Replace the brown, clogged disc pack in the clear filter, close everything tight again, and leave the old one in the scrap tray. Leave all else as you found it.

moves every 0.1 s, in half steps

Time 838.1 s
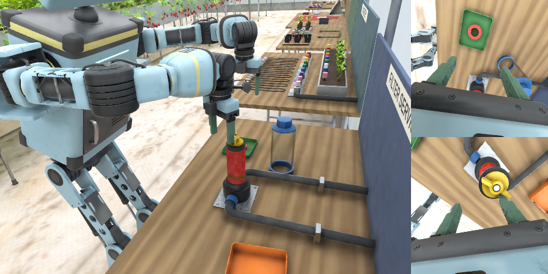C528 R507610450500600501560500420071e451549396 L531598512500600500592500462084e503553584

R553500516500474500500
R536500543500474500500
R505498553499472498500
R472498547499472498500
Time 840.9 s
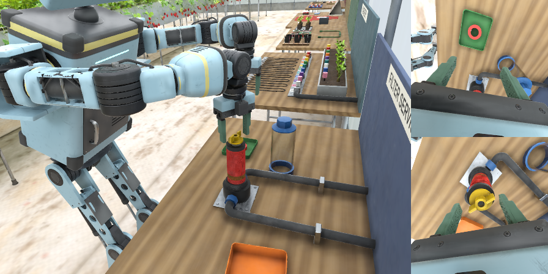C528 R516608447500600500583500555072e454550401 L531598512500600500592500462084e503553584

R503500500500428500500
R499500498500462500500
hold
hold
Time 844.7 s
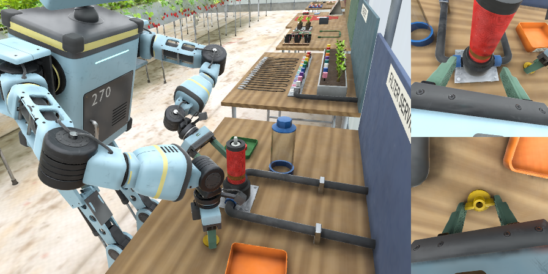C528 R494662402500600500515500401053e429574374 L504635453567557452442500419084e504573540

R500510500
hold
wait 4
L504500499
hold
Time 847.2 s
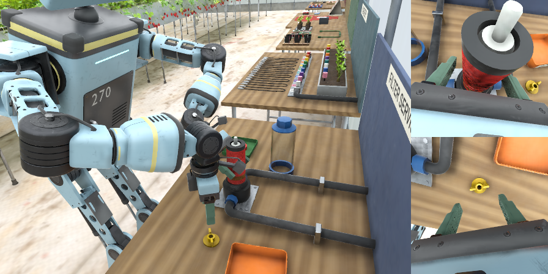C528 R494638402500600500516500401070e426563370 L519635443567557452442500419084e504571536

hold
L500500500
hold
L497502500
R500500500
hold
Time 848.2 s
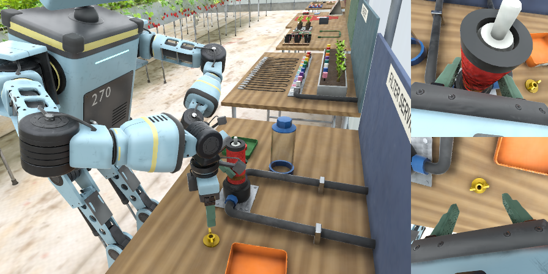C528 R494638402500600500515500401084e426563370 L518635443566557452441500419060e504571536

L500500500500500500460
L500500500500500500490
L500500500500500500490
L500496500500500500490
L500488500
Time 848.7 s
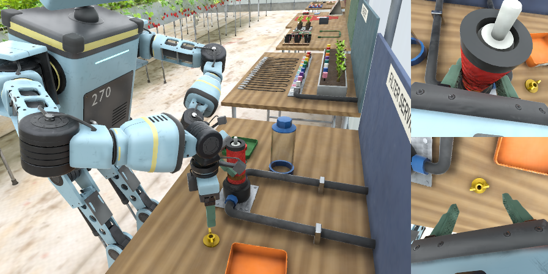C528 R494638402500600500515500401084e426563370 L518635443566557452441500419056e504571536

L500472500
L500458500
R502500506499496496500 L502440499e508456504
R509502514497490487500 L502422499
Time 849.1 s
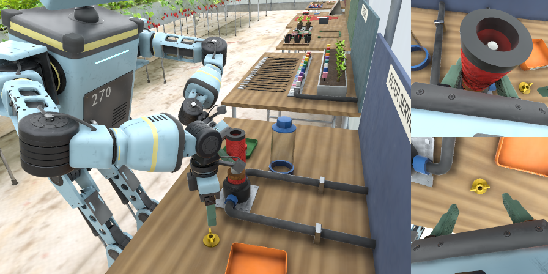C528 R494638403502600499518499402084e426563370 L518624442566557451441500419056e505565537

R515502524495480475500 L500410500
R521504540496468464500e483500489 L500408500
R527502551501462457500e477504485 L500414503
R527502553508460454500e470516483 L500430513
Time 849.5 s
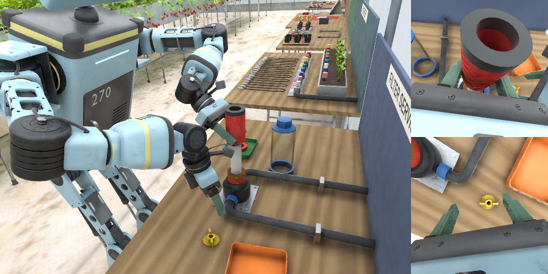C528 R499639412529596503539491408084e423564368 L518605443566557452441500419056e507553540

R524502556518460456500e465524483 L499450524
R522500560525460461500 L497464537
R521500559530460467500 L496478551500498500500
R515500558534460472500 L496492564
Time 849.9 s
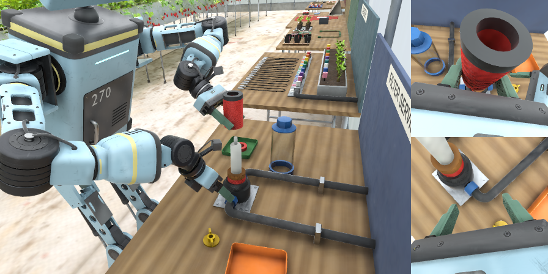C528 R503639425548581533563494422084e416569365 L517598452566557452441500419056e508548548

R513498552533464477500 L496502576
R511498538527472485500 L495512588
R508498525519482492500 L494522592
R502500512509492495500 L495540590
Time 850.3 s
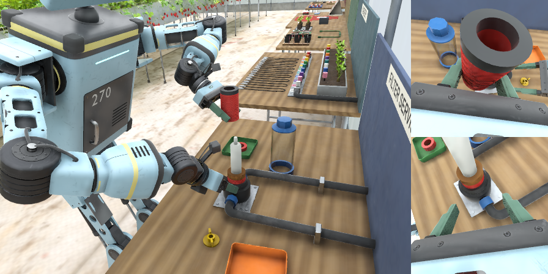C528 R505638432548569555575500434084e415574365 L516602471567557452441500419056e507549565

L494556586e486528580
L493570579e484536571
L494578570
L495588565
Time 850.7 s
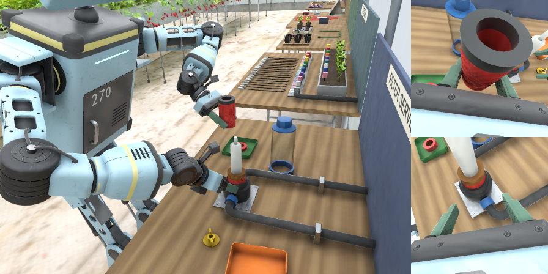C528 R505639432548568555575500434084e415574365 L515618488567557452441500419056e504557581

L495588559
L495592556
R500500500 L495590554
L496584548
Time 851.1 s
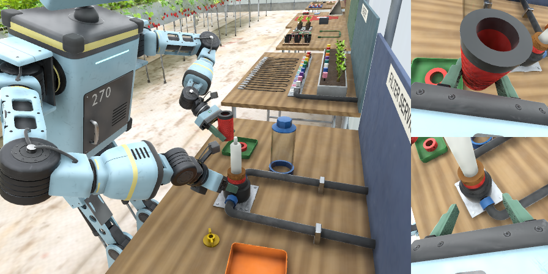C528 R505638432548568555575500434084e415574365 L514637500567557452442500419056e499569591

L496576542
L497562537e476534528
L498544528e480526522
L500528518
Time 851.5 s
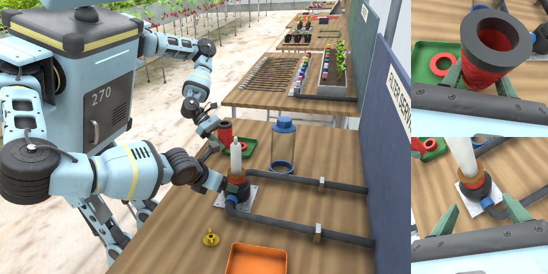C528 R505638432548568555575500434084e415574365 L514649507567557452442500419056e494576596

L499516508
L498506504501502502500
hold
L500498500500500500500
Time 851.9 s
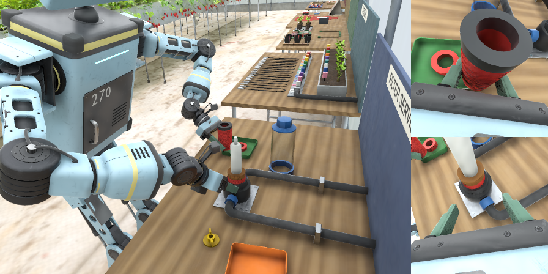C528 R505638432548568555575500434084e415574365 L514651508566558452441500419056e493576597

hold
R503500503 L503500500
R509500514 L508500504
R520500527 L515500508
R533502545e545498525 L525500518
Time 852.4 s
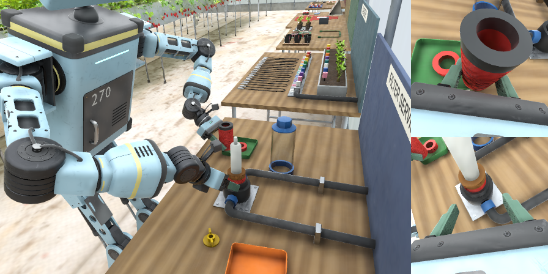C528 R507638435548568555575500434084e418575367 L515651508566558452441500419056e493576598

R539502556e554498533 L535502526
R541500555e552502534 L546502532
R534502547e543506532 L547504534
R527500532e532504525 L543504529
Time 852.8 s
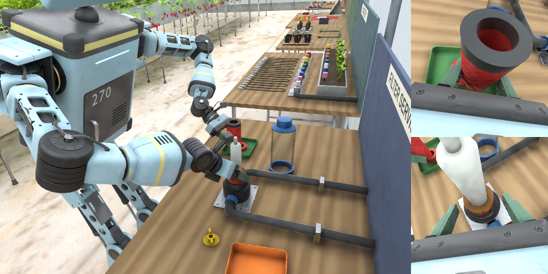C528 R515639447548568555575500434084e429575374 L524652515566558452441500419056e491573602

R518498519 L532506523
R508500509 L520514514
L512518508
L505518503
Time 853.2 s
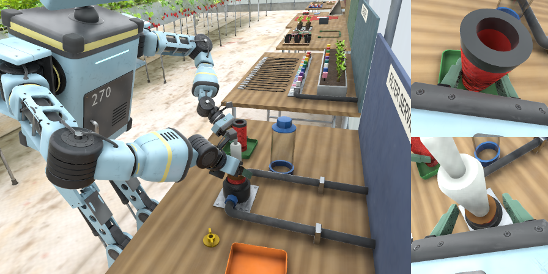C528 R517639450548568555575500434084e431575376 L530655518566557452441500419056e490573604

L500512500
L500506500
hold
hold
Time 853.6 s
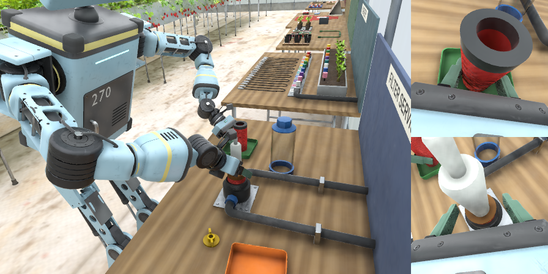C528 R517639450548568555575500434084e431575376 L530656518566557452441500419056e490574603

R500500500501500502460 L500500500500500500512
R500500500501500502460
R500500500500500500460
R500500500500500500460
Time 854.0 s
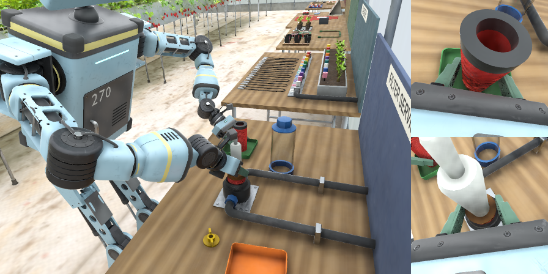C528 R517639450548568555575500434056e431575376 L530656518566557452441500419068e490574603

R500500500500500500490
R500500500500500500490
R500500500500500500490
R500488500 L498506501
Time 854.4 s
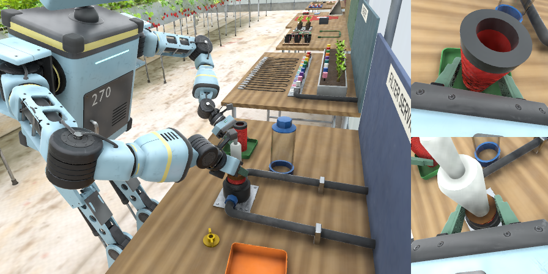C528 R517639450548568555575500434056e431575376 L530656518566557452441500419068e490574603

R500468500 L497512500
R500438500 L499514498
R500412500 L500514500
R502394499e497442484
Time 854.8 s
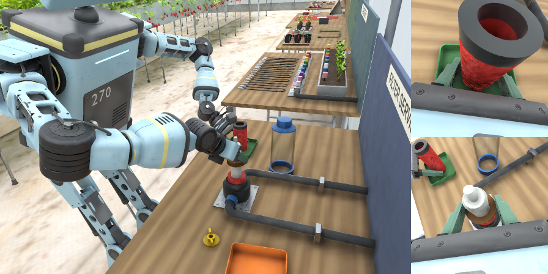C528 R517624449548568555575500434056e430569374 L530659518566557452441500419068e490575602

R500390500e497440487 L498504501
R500396494e493448488
R500406484e488456486
R501432460502502499500e479470481
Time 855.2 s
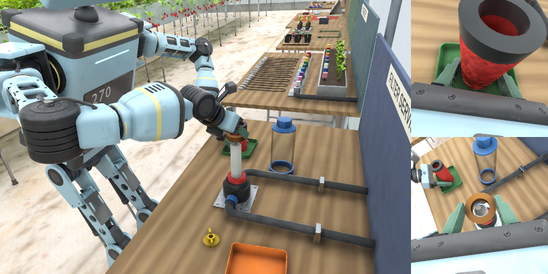C528 R517602447548568555575500434056e429557371 L530660518566557452441500419068e490576602

R501458433502504499500
R502480409500506500500
R502498397500506500500
R502512391500506500500
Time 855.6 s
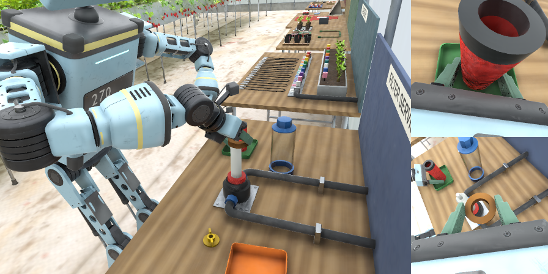C528 R518599427551568553572500431056e421557366 L530660518566557452441500419068e490576602

R502522391500506500500
R503534395500508500500
R501546399500508500500
R501558408500506500500
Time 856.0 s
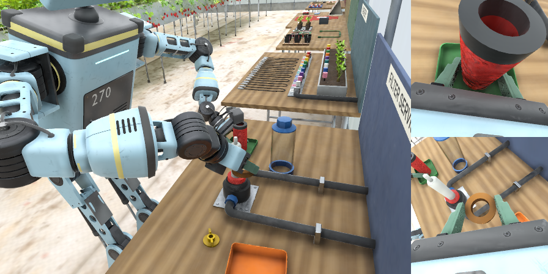C528 R519607404553568550568500427056e414562362 L530660518566557452441500419068e490576602

R502568415498506501500
R502576422
R502582428500504500500
R502586431500506500500
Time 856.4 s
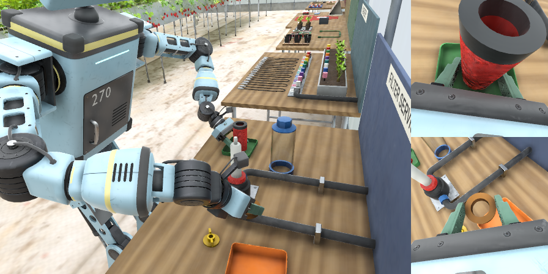C528 R520624388555568549566501425056e413571364 L530660518566557452441500419068e490576602

R500588432
R500586435499504498500
R502582438499504498500
R500564450500504500500
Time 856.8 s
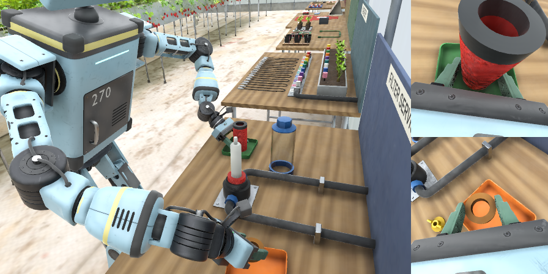C528 R520642374556568547564500423056e417581369 L530660518566557452441500419068e490576602

R499544467
R500522482
hold
R500500500
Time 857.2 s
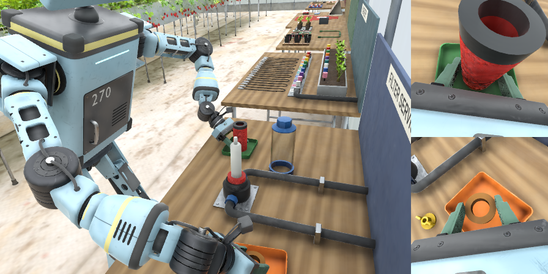C528 R520646370557568546563500423056e421584372 L530660518566557452441500419068e490576602

hold
R500502500500502500500 L500500500500500500460
R504512499 L500500500500500500460
R508528501 L500500500500500500460
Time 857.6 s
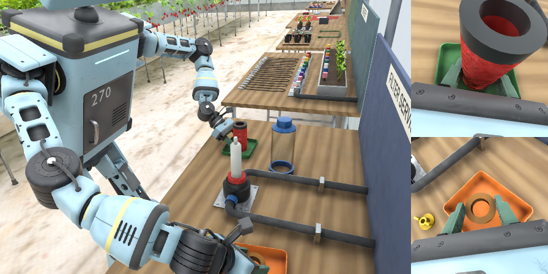C528 R521648370557568546563500422056e421585373 L530660518566557452441500419056e490576602

R510542502 L500500500500500500490
R506550500 L500500500500500500490
R504550499 L500500500500500500490
R502536499e561508563
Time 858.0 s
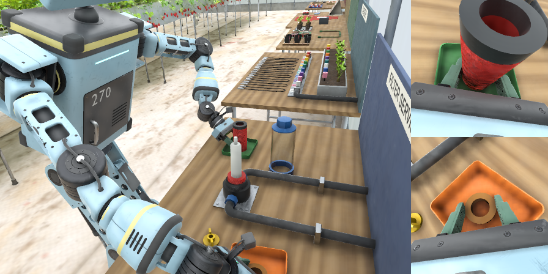C528 R522658370557568546563500422056e430589382 L530660518566557452441500419056e490576602

R498520504e552500556
R497508503e529496531
Re511500509
hold
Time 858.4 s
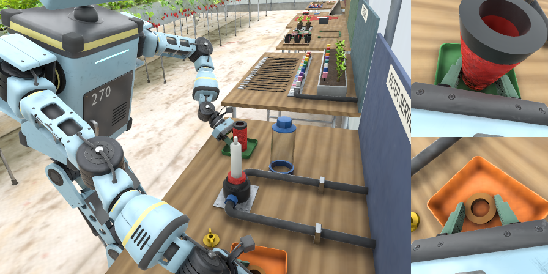C528 R522660371557568546563500422056e437589390 L530660518566557452441500419056e490576602

hold
R503502495500506500500e470508468
R503506495500510500500e441512442
R499506496500514500500e442512450
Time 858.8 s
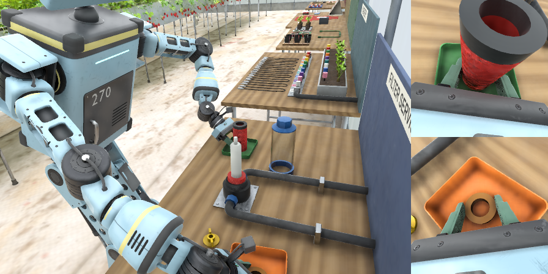C528 R523660370559568543559500419056e431590384 L530660518566557452441500419056e490576602

R497508500501514502500
hold
hold
hold
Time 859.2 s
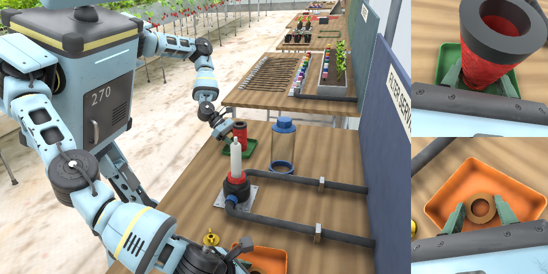C528 R523660370561568540555500416056e426591380 L530660518566557452441500419056e490576602

R498508501500500500516
hold
hold
hold
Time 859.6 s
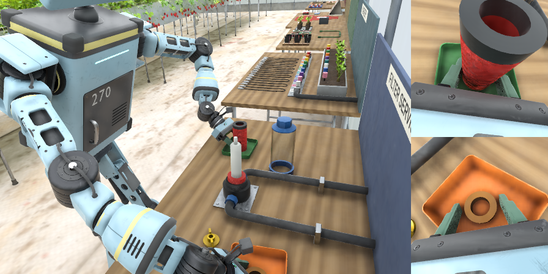C528 R522661370562568540555500416072e426591380 L530660518566557452441500419056e490576602

R500492500 L502496499
R500478500 L502488499
R500456500 L502472499
R498434507 L499456498
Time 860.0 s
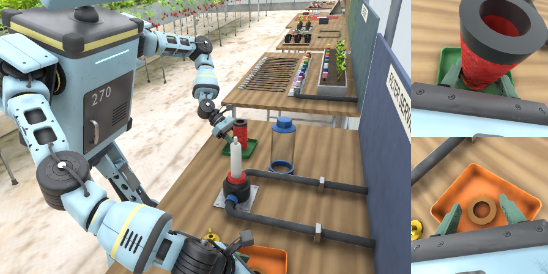C528 R522654370562568540555500416072e423589376 L530656518566557452441500419056e490574603

R490422522502496499500 L497438490
R479420546503492495500 L496422477
R472424563505490493500 L495414463e515456496
R470424570506488492500 L493410448
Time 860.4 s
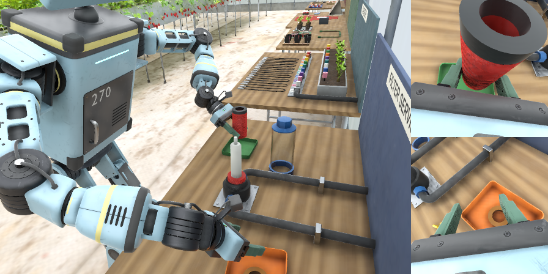C528 R517637381562565545559500419072e411581366 L529639512566557452441500419056e490566605

R470424573506486492500 L492410438
R469424575506486492500 L493408436
R468426577506488492500 L491408434
R467426575508488494500 L490410432e531452450
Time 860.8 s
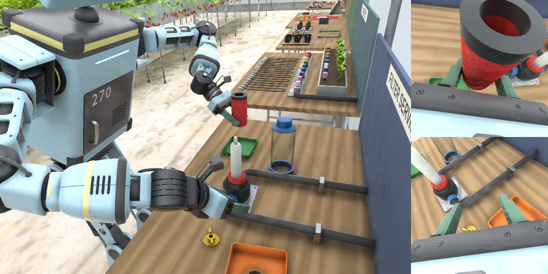C528 R510621397561559553566500425072e401574360 L527619499566557452441500419056e496558597

R468424574508486494500 L489416428e532452439
R468424574508486494500 L488424421e532456426
R468428571508488494500 L488436411e531462413
R470432567508488494500 L486448402e529468397
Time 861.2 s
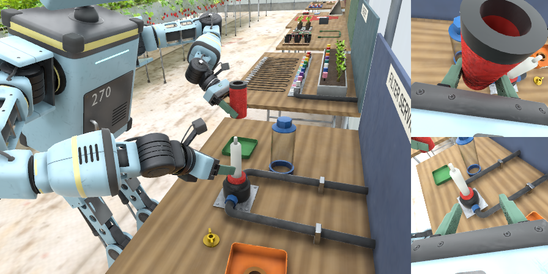C528 R503605412558553562573500431072e396569357 L524603481566558452441501419056e504548582

R475444555506490495500 L485464395
R484460537505494496500 L485480392
R491478521 L485494395
R496492508502498499500 L484502401
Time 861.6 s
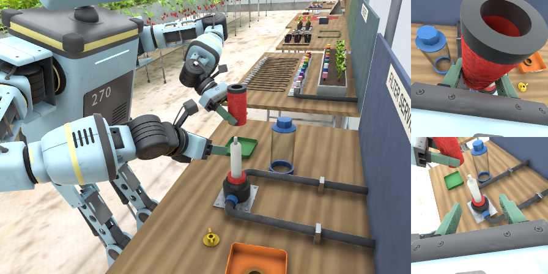C528 R499597419557550565575500434072e395566357 L521600458566558452441501419056e508546557

L485504414
R500500500 L488504429
L492504450
L495502470
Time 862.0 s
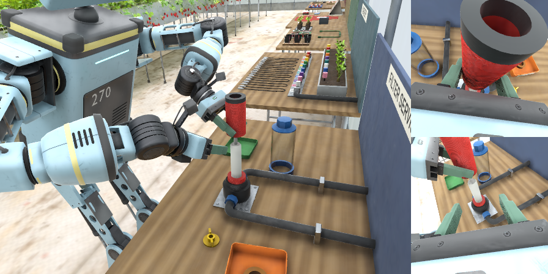C528 R499597419557550566576500435072e395566357 L518601444566558452441501419056e507548541

L497500484
hold
hold
hold
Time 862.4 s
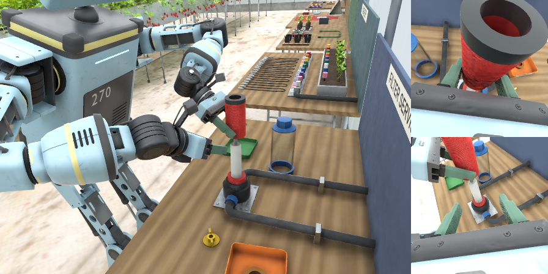C528 R499597419557550566576500435072e395566357 L518601442566558452441500419056e506548539

R501510492487510506500 L498510501e500500497
R501520483475522511500 L498522501e499508496
R499526477469528516500 L498530501e499516496
R498530473466532521500 L500534503
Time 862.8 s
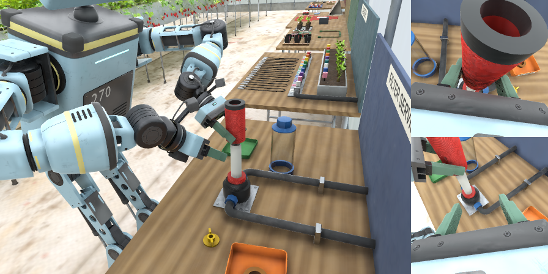C528 R499602416560566546565494424072e396561356 L518606443566558452441500419056e506550539

R497538469465536530500 L498534501
R496538467466538534500 L498526501
R493542467471538540500 L500522500
R490546469476538543500e568482521 L500522500
